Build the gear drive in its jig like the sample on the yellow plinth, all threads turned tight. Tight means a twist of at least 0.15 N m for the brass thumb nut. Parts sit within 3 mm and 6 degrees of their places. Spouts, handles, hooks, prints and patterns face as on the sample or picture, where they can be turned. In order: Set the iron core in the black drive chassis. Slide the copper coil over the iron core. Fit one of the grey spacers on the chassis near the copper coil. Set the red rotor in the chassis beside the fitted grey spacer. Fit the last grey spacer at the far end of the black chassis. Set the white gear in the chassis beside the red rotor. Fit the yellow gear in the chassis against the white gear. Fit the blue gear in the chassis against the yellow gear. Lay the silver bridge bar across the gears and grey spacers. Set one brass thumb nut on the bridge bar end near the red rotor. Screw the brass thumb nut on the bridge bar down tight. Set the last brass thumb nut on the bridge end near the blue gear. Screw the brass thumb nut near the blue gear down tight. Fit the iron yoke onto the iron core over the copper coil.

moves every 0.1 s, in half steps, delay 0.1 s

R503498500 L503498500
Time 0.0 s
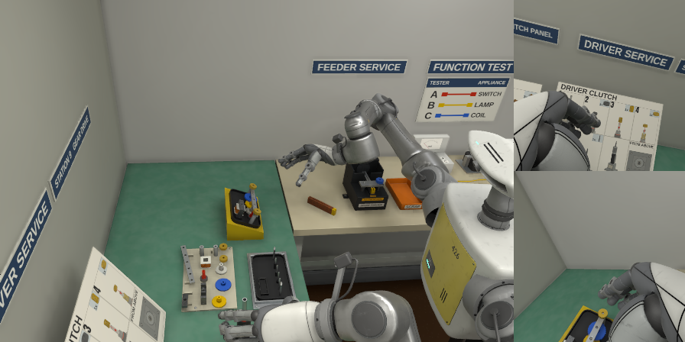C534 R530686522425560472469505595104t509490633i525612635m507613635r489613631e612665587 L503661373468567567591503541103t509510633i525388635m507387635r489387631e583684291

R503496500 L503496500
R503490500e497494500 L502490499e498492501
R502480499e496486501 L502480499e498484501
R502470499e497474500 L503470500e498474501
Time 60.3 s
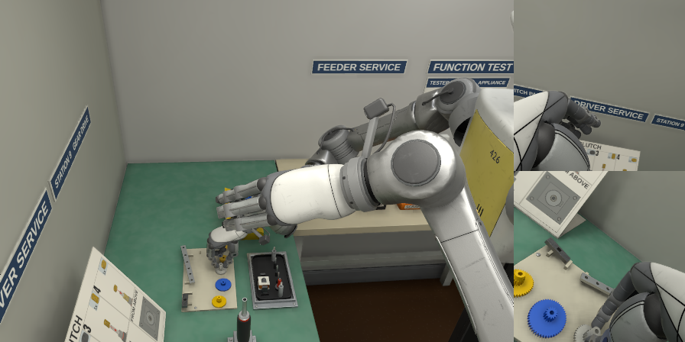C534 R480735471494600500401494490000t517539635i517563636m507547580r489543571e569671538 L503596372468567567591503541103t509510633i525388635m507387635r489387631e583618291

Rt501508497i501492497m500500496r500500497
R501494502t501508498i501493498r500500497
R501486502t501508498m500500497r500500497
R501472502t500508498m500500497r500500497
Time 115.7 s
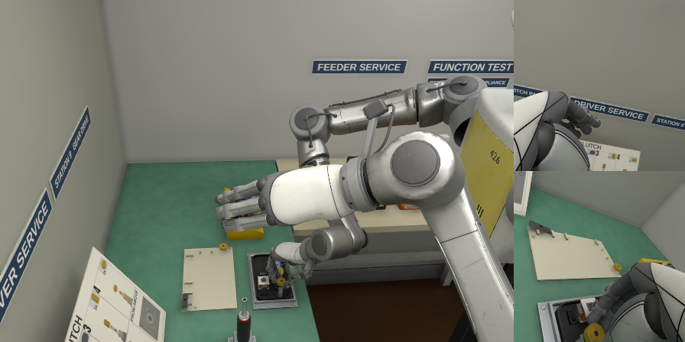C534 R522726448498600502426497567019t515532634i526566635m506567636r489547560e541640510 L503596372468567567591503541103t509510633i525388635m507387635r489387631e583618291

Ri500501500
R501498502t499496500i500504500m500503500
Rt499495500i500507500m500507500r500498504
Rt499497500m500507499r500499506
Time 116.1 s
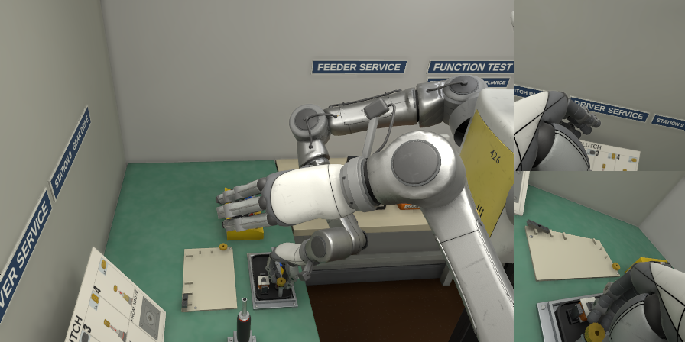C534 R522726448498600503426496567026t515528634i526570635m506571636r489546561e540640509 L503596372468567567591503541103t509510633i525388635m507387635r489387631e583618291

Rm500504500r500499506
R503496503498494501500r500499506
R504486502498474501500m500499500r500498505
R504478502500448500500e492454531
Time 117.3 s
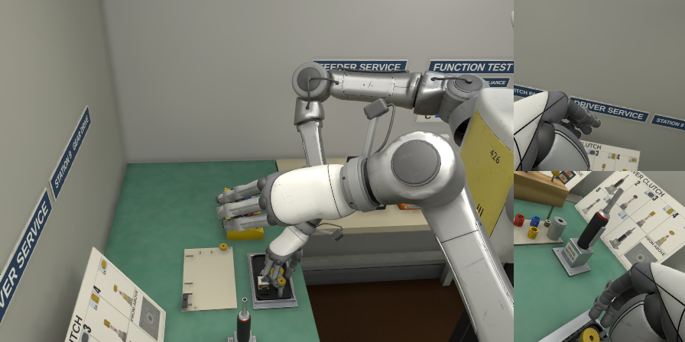C534 R522722448497600498429496429030t515527634i526574635m506574635r489543571e543616534 L503596372468567567591503541103t509510633i525388635m507387635r489387631e583618291

R501498507499390498500
R501498507499392498500
R500498506499392498500
R498498504500390497500e490540469
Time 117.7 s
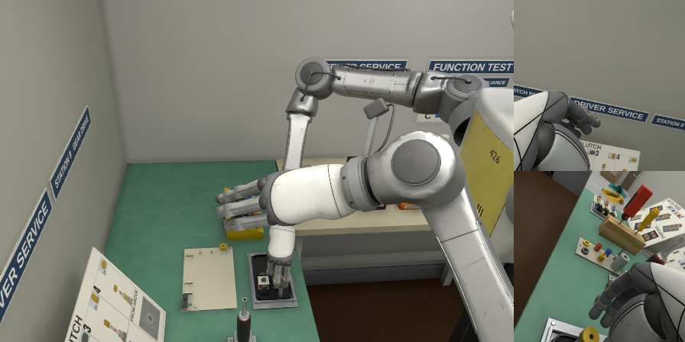C534 R522722449499600497510497401030t515527634i526574635m506574635r489543571e545618537 L503596372468567567591503541103t509510633i525388635m507387635r489387631e583618291

R497498503500390497500
R497500500500390497500
R497498497500392497500
R500498497502392499500
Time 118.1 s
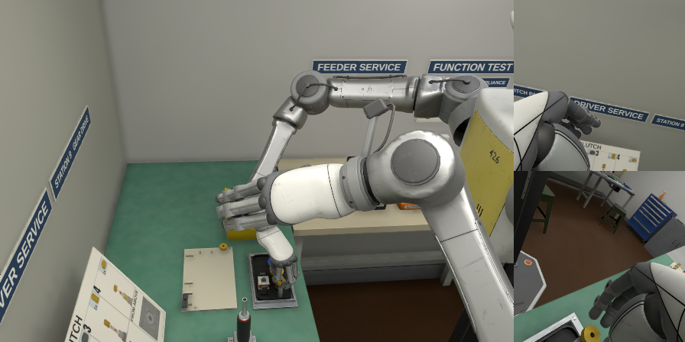C534 R522723449502600497571496430030t515527634i526574635m506574635r489543571e540624523 L503596372468567567591503541103t509510633i525388635m507387635r489387631e583618291

R502498499502392499500e472504374
R502502499502400499500
R500510497503430500500
R502518499501460502500t501503500i500498500m500498500
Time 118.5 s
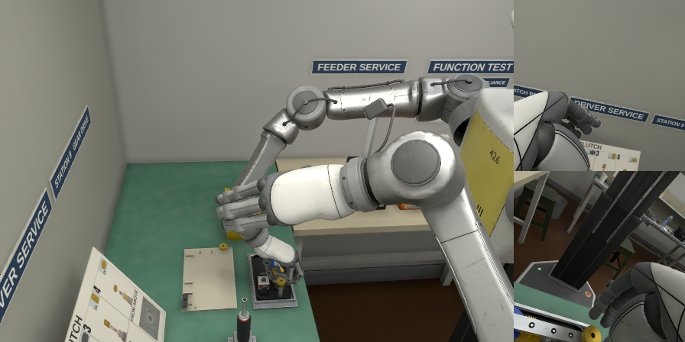C534 R522724448503600499600497492030t515527634i526574635m506574635r489543571e536624502 L503596372468567567591503541103t509510633i525388635m507387635r489387631e583618291

R504512502t501506500i500494500m500494500
R504502502500496500500i500491500
Rt501505500i500495500m500495500
Rt501504500i500496500m500495500
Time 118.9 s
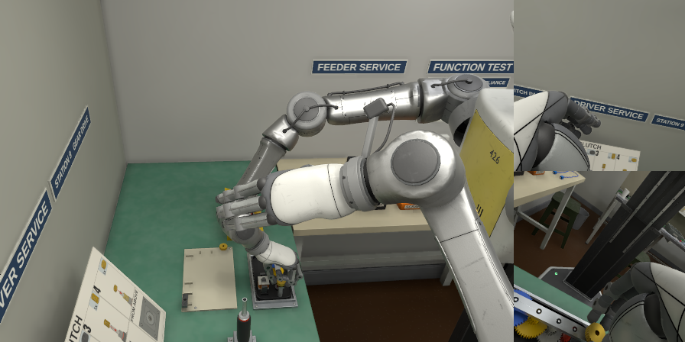C534 R522725449503600499600497496019t516533635i526567635m506569635r489543571e536626500 L503596373468567567591503541103t509510633i525388635m507387635r489387631e583618291

Rt500503499i499499499m500499499
Rt501509497i499495498m500497498r500500498
Rt501514495i498493498m500494497r500500497
Rt501515495r500500497
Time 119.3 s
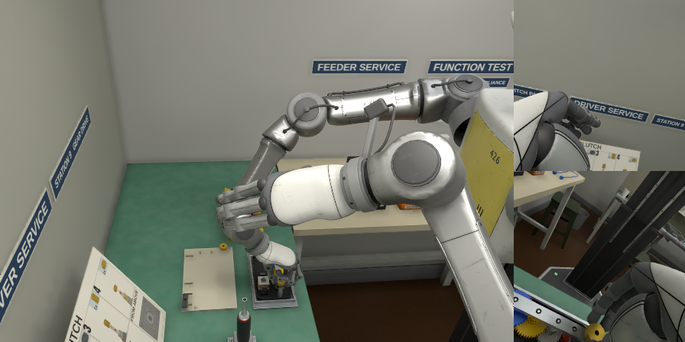C534 R522726448503600500600497496016t516535634i526566635m506568635r489543569e536626499 L503596372468567567591503541103t509510633i525388635m507387635r489387631e583618291

Rt501514496i499492498m500493498r500500497
R504498502500506500500t501514496r500500497
R504498502500526500500t501514496r500500497
R503500503500550500500t501514496r500501497
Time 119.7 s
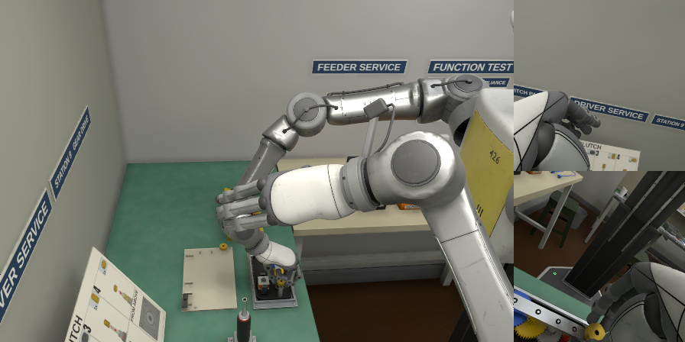C534 R522726448503600500599497488015t516534634i526565635m507567635r489543565e536626501 L503596372468567567591503541103t509510633i525388635m507387635r489387631e583618291

R501500504500578500500t501515496r500501497
R501500504498600501500t501514496r500501497
R502500506498608501500t501514496
R504500505497610500500t501514496r500501498
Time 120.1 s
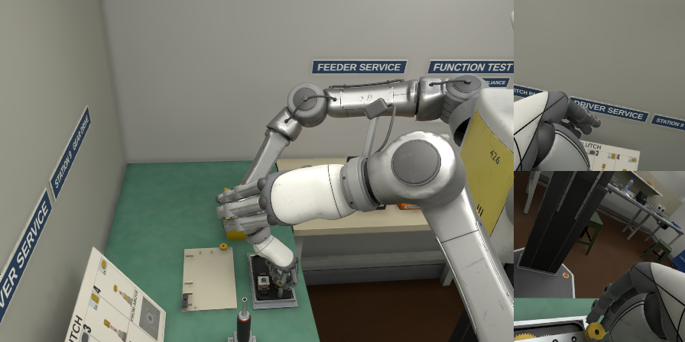C534 R522726448502600498572497431015t516535634i526566635m507567635r489545562e539626520 L503596372468567567591503541103t509510633i525388635m507387635r489387631e583618291

R503500503497610500500t501514496m500493497
R503500503498610501500t501514496r500502499
R503500503498610501500t501514495
R504500502498610501500t501514495
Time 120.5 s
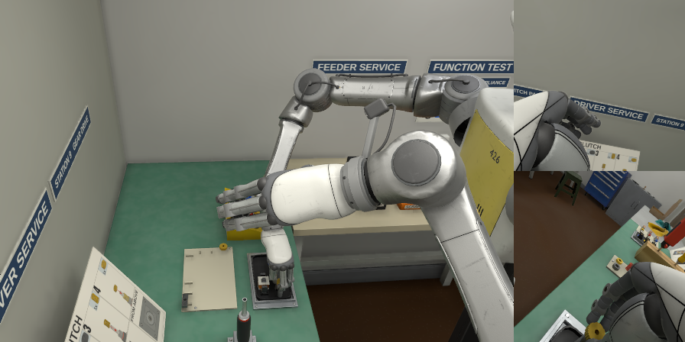C534 R522726448501600497502497400015t516535634i526566635m507567635r489546560e545622536 L503596372468567567591503541103t509510633i525388635m507387635r489387631e584618291

R503498500498610501500t501514496
R503498500498610501500t501514496e489482481
R503500500500610503500t501514496
R503500500501608502500t501515495i498494498m499495498e484526456
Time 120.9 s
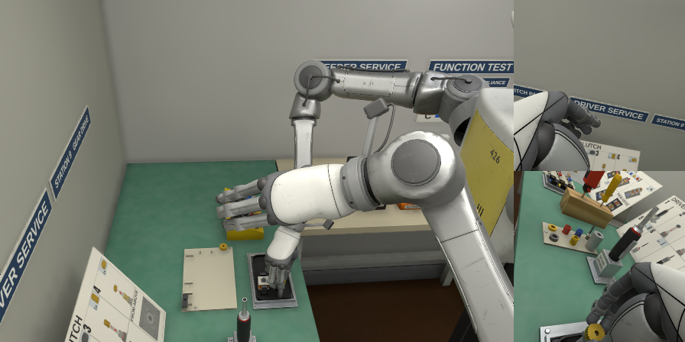C534 R522726448499600496430496429015t516534634i526565635m507566635r489547560e544618534 L503596372468567567591503541103t509510633i525388635m507387635r489387631e583618291

R501500502501608502500t501515495e481538440
R501500502503610503500t501515496
R501500502504610502500t501515496e487562432
R501500502503608500500t501515496e491562427
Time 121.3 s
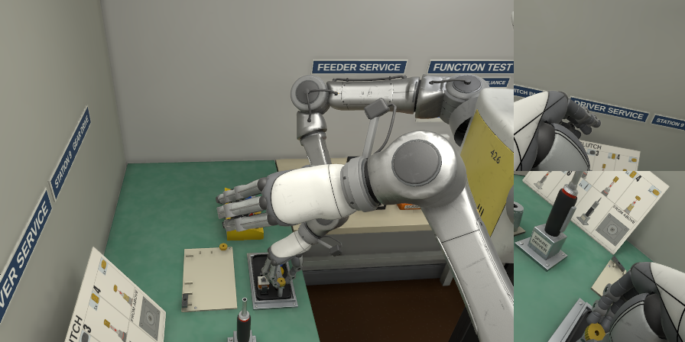C534 R522726448497600499400497509015t516534634i525565635m506566635r489547560e541628523 L503596372468567567591503541103t509510633i525388635m507387635r489387631e583618291

R501500502503608500500t501515495
R501500502504600502500t500510497i499496499m500497499e503564435
R501500502504572502500t500502500i500499500m500499500
R501500502503540500500t500499500i500501500m500501500
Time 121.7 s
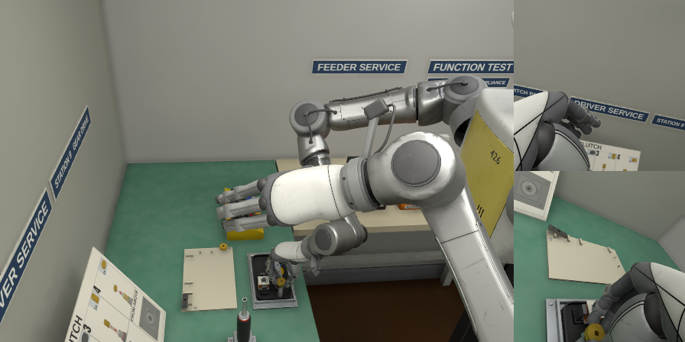C534 R522726448497600501421497562016t516533634i526566635m506567635r489547560e541640512 L503596372468567567591503541103t509510633i525388635m507387635r489387631e583618291

hold
R503498503501504502500i500501500m500501500
Rt500499500i500501500m500501500
R503500500500500500500t500497500i500504500m500504500
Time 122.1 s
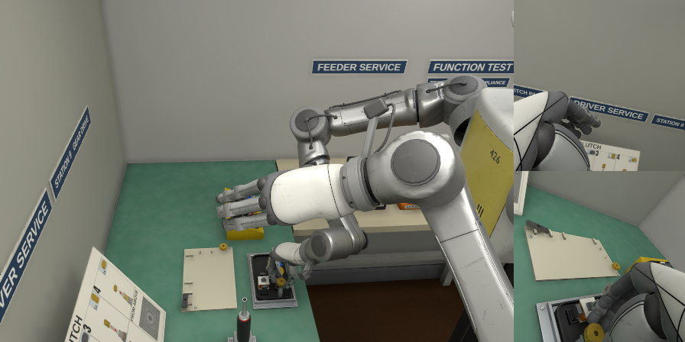C534 R522726448497600502426496567020t515531634i526567635m506568635r489547560e541641510 L503596372468567567591503541103t509510633i525388635m507387635r489387631e583618291

Rt499495500i500507500m500506500r500498504
Rr500499506
Rt500498500r500499506
R503494503500494500500r500499506
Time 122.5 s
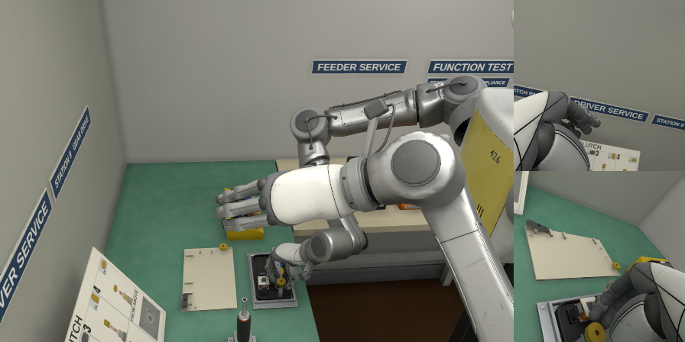C534 R522726448497600502426497567030t515527634i526574635m506574635r489545566e541642510 L503596372468567567591503541103t509510633i525388635m507387635r489387631e583618291

R501484502500474500500r500498505
R501478502500450500500m501500500e491454526
R503482503498422501500e492438543
R504490505498400501500r500500501e498432559
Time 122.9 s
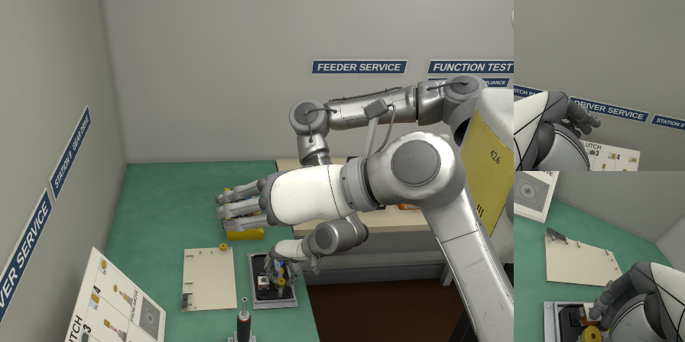C534 R522723448496600501405496530031t515527634i526574635m507574635r489543571e540633516 L503596372468567567591503541103t509510633i525388635m507387635r489387631e583618291

R504496505500392500500e506436569
R504498505499390498500e512440571
R503498503499390498500e516440568
R501496504499390498500
